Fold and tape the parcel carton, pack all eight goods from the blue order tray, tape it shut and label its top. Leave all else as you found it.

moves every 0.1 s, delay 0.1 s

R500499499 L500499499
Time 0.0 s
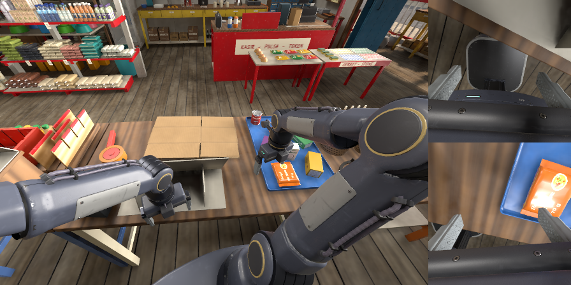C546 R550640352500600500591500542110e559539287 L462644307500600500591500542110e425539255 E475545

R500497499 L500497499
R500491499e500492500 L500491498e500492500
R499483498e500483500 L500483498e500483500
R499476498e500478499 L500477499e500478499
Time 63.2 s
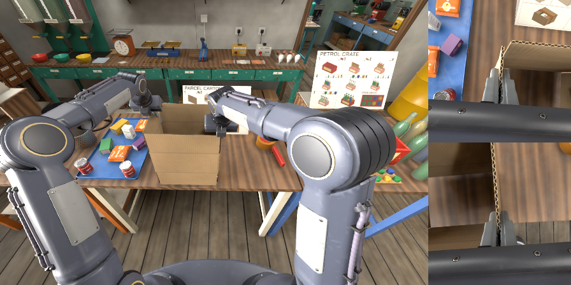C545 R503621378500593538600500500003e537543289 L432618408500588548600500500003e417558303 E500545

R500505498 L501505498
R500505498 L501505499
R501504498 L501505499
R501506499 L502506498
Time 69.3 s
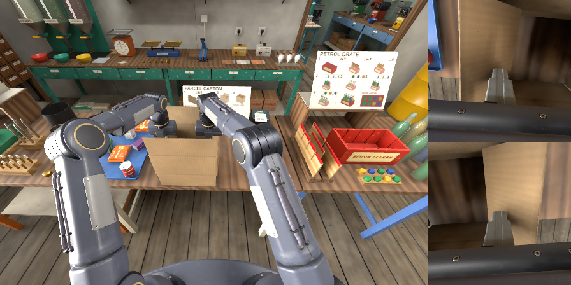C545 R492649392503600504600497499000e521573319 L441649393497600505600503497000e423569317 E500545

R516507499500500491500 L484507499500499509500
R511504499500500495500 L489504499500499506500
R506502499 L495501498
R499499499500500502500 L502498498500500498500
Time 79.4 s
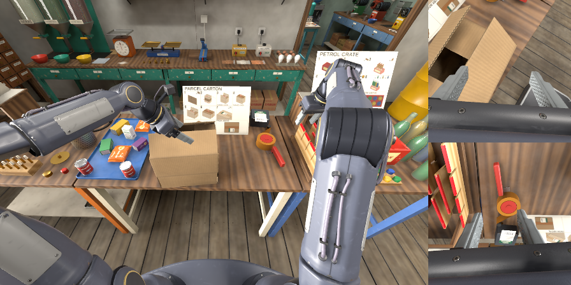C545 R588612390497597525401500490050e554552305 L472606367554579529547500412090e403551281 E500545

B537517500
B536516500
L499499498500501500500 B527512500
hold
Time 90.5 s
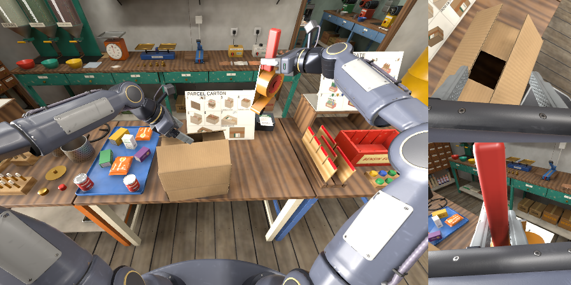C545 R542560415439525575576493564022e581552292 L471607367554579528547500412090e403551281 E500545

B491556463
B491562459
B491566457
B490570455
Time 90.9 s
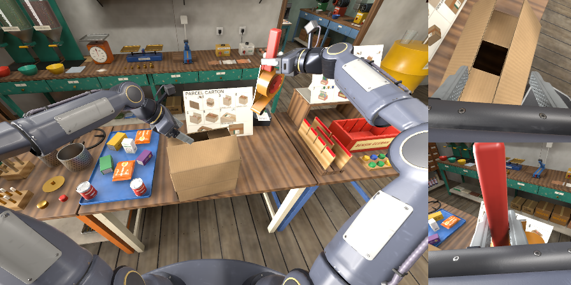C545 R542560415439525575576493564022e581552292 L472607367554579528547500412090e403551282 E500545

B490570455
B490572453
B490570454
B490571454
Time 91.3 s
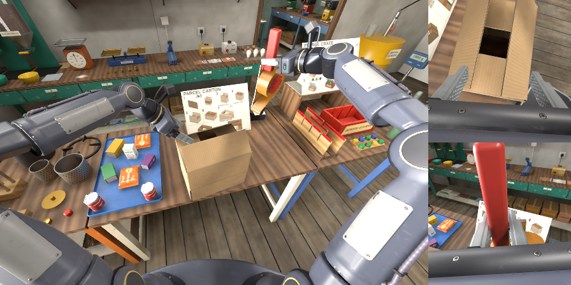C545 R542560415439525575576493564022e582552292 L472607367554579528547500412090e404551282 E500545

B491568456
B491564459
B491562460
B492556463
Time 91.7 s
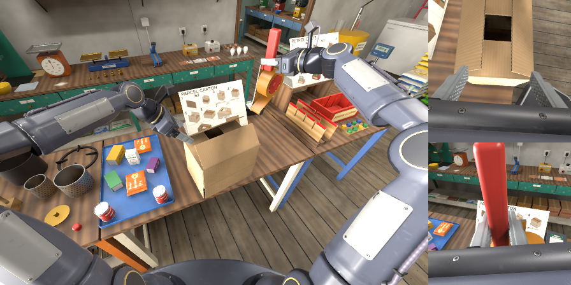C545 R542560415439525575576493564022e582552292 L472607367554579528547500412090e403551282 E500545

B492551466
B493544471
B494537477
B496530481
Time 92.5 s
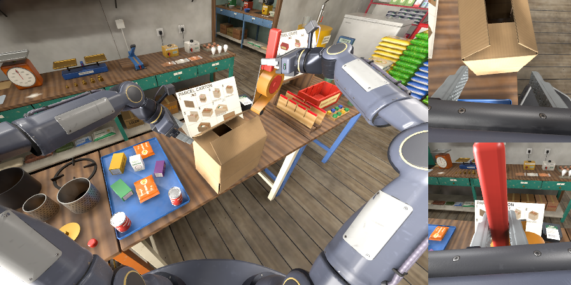C545 R543560415439525575576493564022e583552292 L472607367554579528547500412090e404551281 E500545

hold
hold
hold
R505504510 L521500513
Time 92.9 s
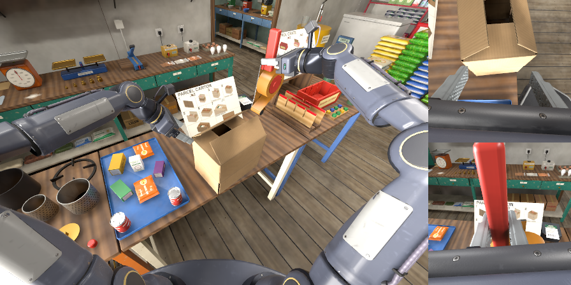C545 R542560415439525575576493564022e582552292 L472607367554579528547500412090e403551281 E500545

R510511522 L543501527
R514517530 L555503535500501500500
R513516527 L555503534
R510516522501501500500 L553502531
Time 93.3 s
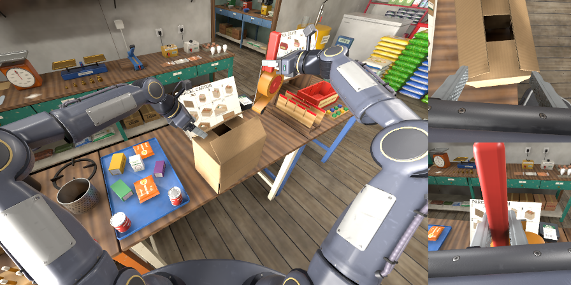C545 R545564421439525575576493564022e582558301 L483607375554579528546499411090e410556296 E500545

R508519518 L550502529501500500500
R505525513 L537512523
R502529507 L521523514
R498532501 L507529506
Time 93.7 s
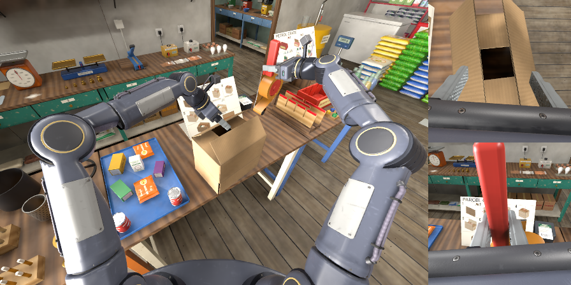C545 R550574431439525576577493564022e581566308 L506610389554580527545499411090e425562311 E500545

R497531497 L501529501
R497531495 L499529499
R497532496 L499528499
R496533497500501500500 L499526499
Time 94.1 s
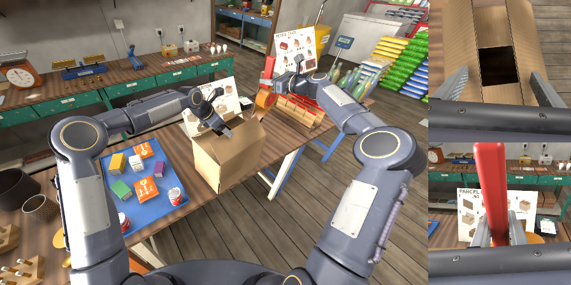C545 R549588432440525576577493564022e586569309 L508623391554579528546500411090e426566315 E500545

R495532496 L499526499
R491518492 L499525499
R488505488 L498523499
R486498488 L498517499
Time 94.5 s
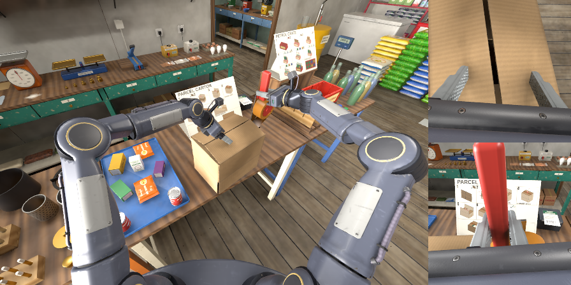C545 R547601431440525576577493563022e590573308 L509633391555579528546500411089e425569318 E500545

R488498489 L498513499
R492499493
hold
hold
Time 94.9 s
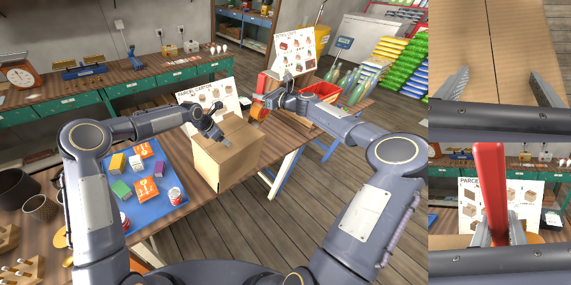C545 R543601427441525577578490562022e592571306 L509635392555578529546500411089e424571319 E500545

R496498498498499502500
hold
hold
R496497497
R495494496
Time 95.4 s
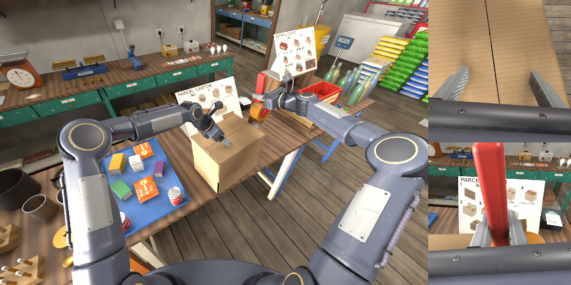C545 R543601427441525577578490562022e591570306 L509635392555578528546500411089e424571319 E500545

R495485496
R495475497
R496470498
R496470497
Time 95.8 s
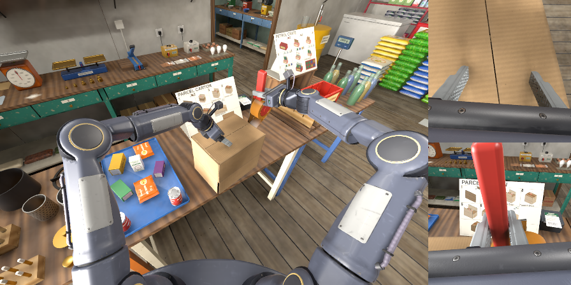C545 R543596427441525577578490562022e589568305 L508635392555578528546500411089e424571319 E500545

R495476496
R492482494
R488489491
R484495488
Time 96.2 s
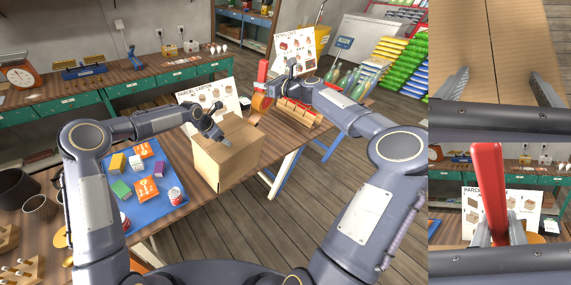C545 R542586426441525577577491563022e586563303 L509635392555578528546500411089e424571319 E500545

R476498481
R469501476498499501500
R467502474499499499500
R471501477501499498500 L498507499499501502460
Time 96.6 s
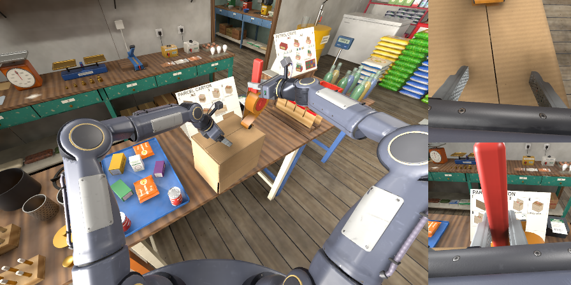C545 R533585419441525577578491563021e586559299 L509635392555578529546500411089e425571319 E500545

R482502485 L496500500499501502460e499505503
R494502494 L492492502499503501460e494506502
L477488505501511497500
L462487506503520493460
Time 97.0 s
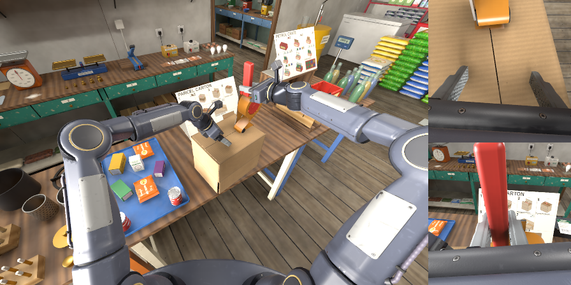C545 R525584413441525577577490563022e586556295 L507634392555579527544500410086e424572319 E500545

L449494506503525491460
L449498505502526491460
L461505502501522492460
L477510500500515494460
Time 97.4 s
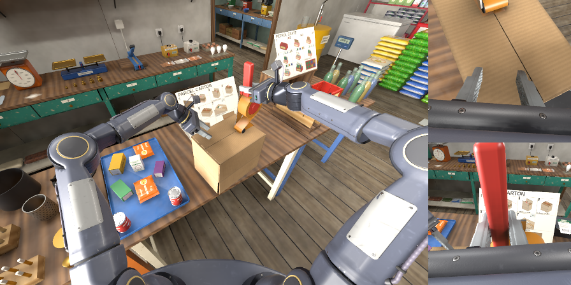C545 R525585413441525576577490563022e586556294 L489631395569572509513500401048e410586321 E500545

L490513499500508497466
R497501496501500499500 L497513499
R477501481504500495500 L500510499
R454501463507500491500
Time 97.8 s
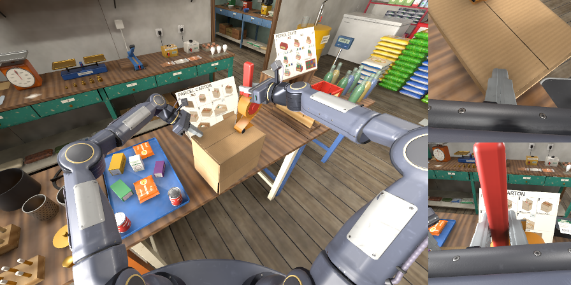C545 R525585412441525577577489563022e586556294 L483635395574567499498501400000e409594323 E500545

R440502452509500489500
R441503452509500489500
R443505454509499489500e484490496
R444506455508499489500e480490500
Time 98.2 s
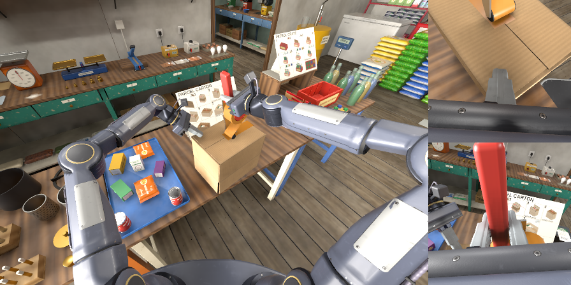C545 R504585395445524580574470560022e583551289 L483635396575566499498501400000e409594324 E500545

R446507456508499489500e476491504
R446509456508499490500e472493508
R446510456508499490500e467496512
R446511456508500490500e462499516
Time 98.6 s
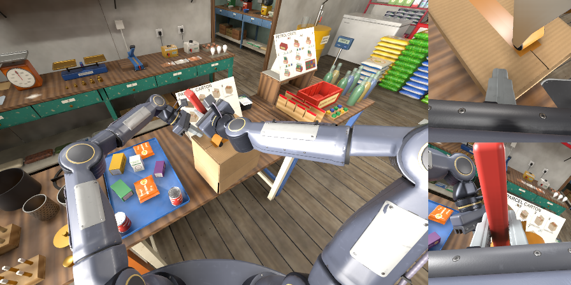C545 R484587379448522583568452555022e573547290 L483635396575566499498501400000e409594324 E500545

R449514459508500489500
R454517463509499489500
R468524474508499490500
R481526484510499489500
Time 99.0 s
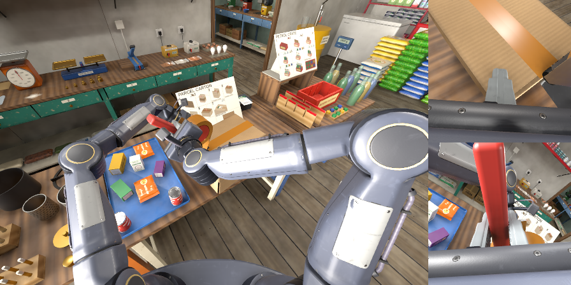C545 R460594359452519586557432547022e556546297 L483635396575566499498501400000e409594324 E500545

R497522496508500492500
R506514504505500495500
R508514505502500497500
R505518503e496510513
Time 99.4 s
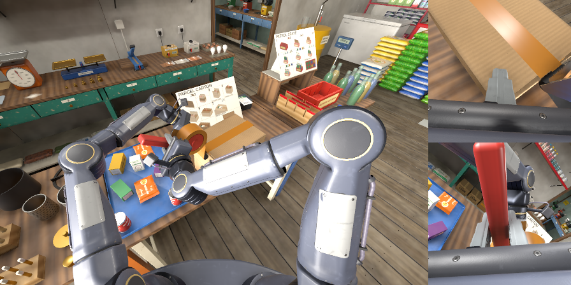C545 R456604356454516587549422540022e547550302 L483635396575566499498501400000e409594324 E500545

R503521501
R504519502501500499500
R511504507497500504500
R518488513493500509500
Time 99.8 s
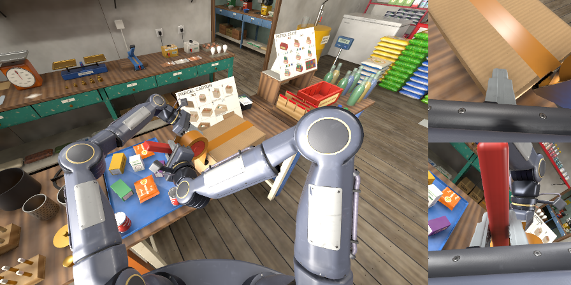C545 R457611357454516587549422540022e545554308 L483635396575566499498501400000e409594324 E500545

R521480515491500511500
R519482513491501510500
R512489508495501506500
hold
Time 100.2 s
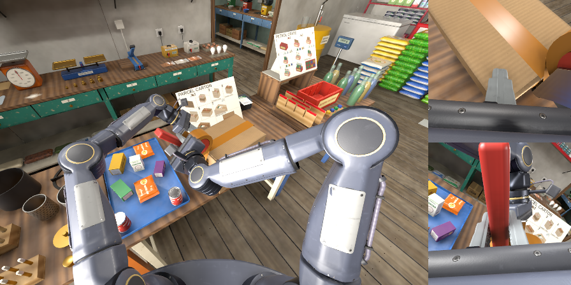C545 R463608362451520585559436549023e557552304 L483635396575566499498501400000e409594324 E500545

R502498501
hold
R500497500 L500508499
R491490493 L497495503
R483479486 L492481508
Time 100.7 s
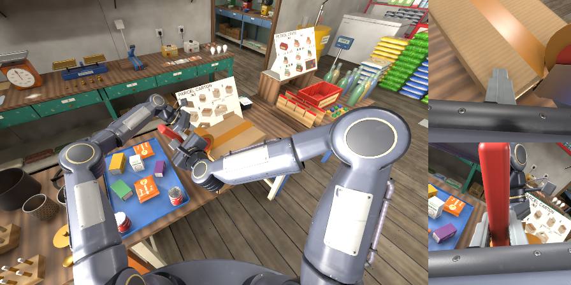C545 R464606363451521584562440551023e558551303 L483635396575566499498501400000e409594324 E500545

R487458487e500486480 L484467512
R500443496 L476462513
R521449514499499502500 L474463511
R539463530497499504500 L475467507498498500500
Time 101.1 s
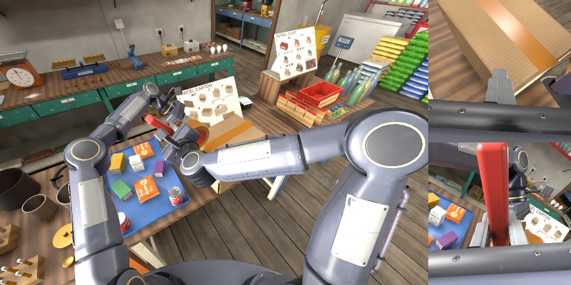C545 R460591359451521585562440551022e559546294 L476624400574567499498500400000e414591325 E500545

R552477540496500506500 L484481499490490500500
R555485542495501508500 L494495491482481500500
R557488544493501509500 L498501487478476500500
R555487543491501510500 L498502487477475500500
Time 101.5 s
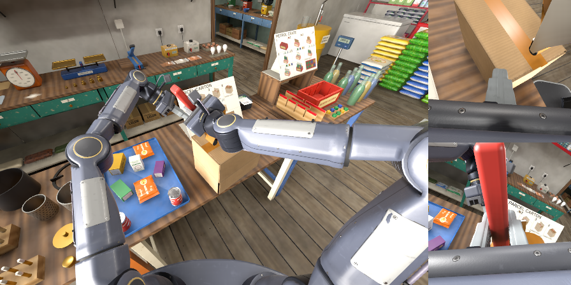C545 R476580372448522583566448555022e571543284 L468615401574567499508490401000e414588324 E500545

R539493529489502513500 L498502488479477499500
R519501514486504516500 L498501489481479499500
R508505507485505517500 L498501490483482499500e489494490
R505501504488504514500e477491494 L499500491486486499500
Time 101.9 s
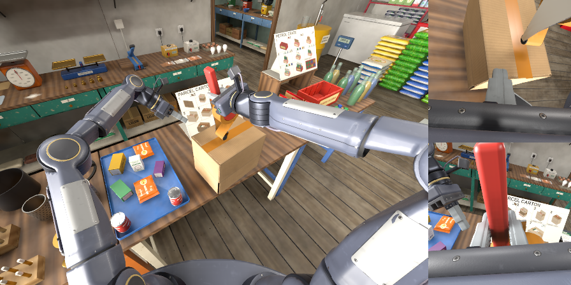C545 R495578388445526580576475560022e573543280 L467616396574567504543458420000e407582317 E500545

R507502503489504511500 L499501493488488499500
R506501502490504510500 L499501493489488499500
R508505504488505511500 L499500492488486499500
R512510506483507516500 L499501490483481498500
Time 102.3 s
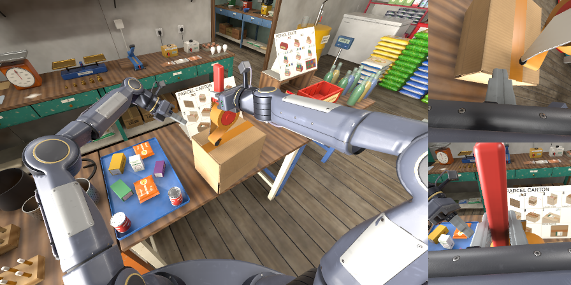C545 R498579390445529578582501558022e565539277 L467617394574567506556443440000e404580314 E500545

R514513506480508519500 L498502489479478497500
R516518505477510521500 L498502487477475497500
R517522504477511520500 L499501487478476497500
R518525504477512519500 L498501487478476496500
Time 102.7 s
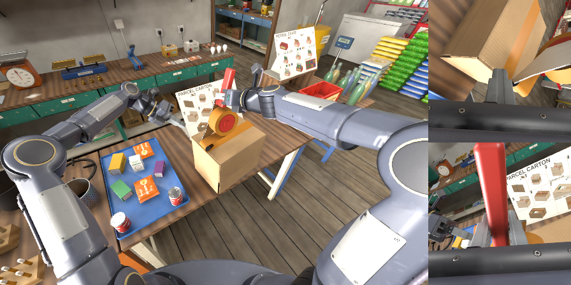C545 R503585393444537574582539542022e560539279 L466618389574567510567429479000e401574308 E500545

R519528503476513519500 L498501488478475496500
R519529502476514519500 L498501488478475496500
R522527501475516518500 L498501487477476495500
R523522500476517517500 L498502487478476495500
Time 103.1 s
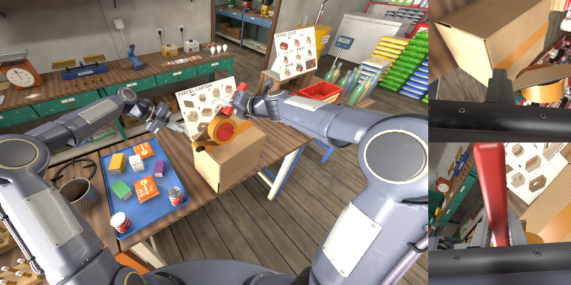C545 R510596395446546570573567513022e556540283 L465619385573567515564426522000e401567301 E500545

R523518498476518517500 L498502488478476495500
R524517497476520517500 L498501487478475494500
R525516497476520516500 L499501487478476494500
R526516496476521515500e484503510 L498501488478476493500
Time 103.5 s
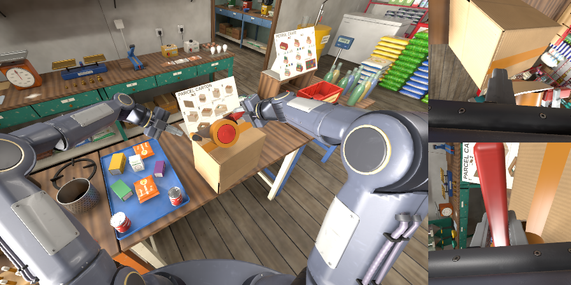C545 R519605395450557565552580470022e552540285 L464620380572567519542436565000e402561295 E500545

R528515495476523515500e484504509 L498502488478476493500
R528513493477525514500e486504508 L498502487479476493500
R529513492478526513500 L499501487479476493500
R530511491479528512500 L498501487478476492500
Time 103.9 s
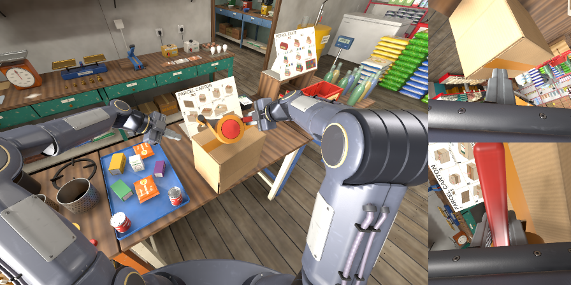C545 R531613394457568559518570431022e546542288 L463621376571566523507460591000e404555289 E500545

R531510490479529512500 L498502488478476491500
R533509489479530512500 L498502488479475491500
R534508487480532511500 L498501487478475491500
R534506486482533509500 L498501487479476491500e503493488
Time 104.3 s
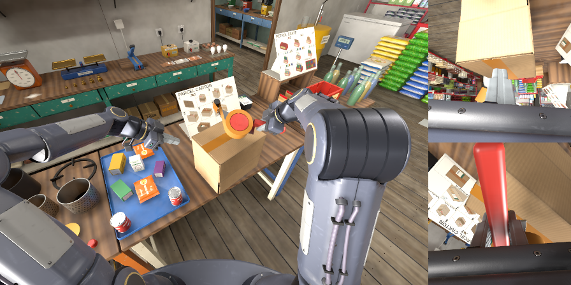C545 R545619390469581550470541414022e541543291 L462622370570565529465496594000e406551283 E500545

R534504485483534509500 L498501487479476490500
R534502484484536508500e486509512 L497502487479476490500
R534500483485536506500e485510512 L498502488479477490500
R534498482487537505500e487510512 L498502487479476489500
